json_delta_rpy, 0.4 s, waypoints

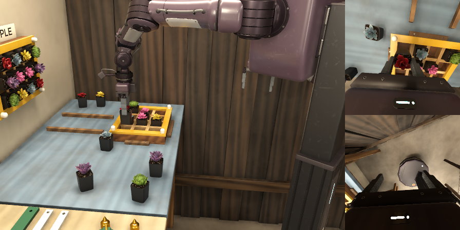R 277 -304 972, 0 0 -100, -93 -36 0, 110. L 592 213 926, -1 0 -100, 61 -79 -1, 45. Base. Camera -308 985 1411, 59 -70 -40, -76 -65 2

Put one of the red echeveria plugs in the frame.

{"right": {"position": {"x": -0.5, "y": -0.2, "z": 0.1}}, "left": {"position": {"x": 10.0, "y": 0.1, "z": 0.4}, "rotation": {"roll": -0.1, "pitch": -0.4, "yaw": -2.3}, "grip": 0.39}, "base": {"forward": 0.1, "left": 0.1, "turn_left": 0.0}}
